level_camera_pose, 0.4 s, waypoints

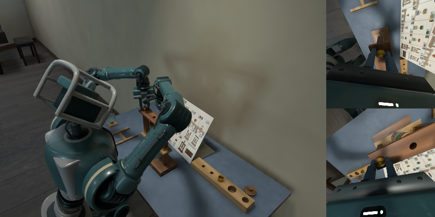R -10 607 877, 0 100 0, -38 0 92, 26. L -116 608 1023, 0 100 0, 99 0 16, 27. Base. Camera 924, -1 51 86, 100 3 0
R498652469500600500462500592026 L471652506500600500599500516027 B500500500

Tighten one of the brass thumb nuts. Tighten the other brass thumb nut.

R498652469501600500551500586014 L471652506499600500571501429014 B499500500
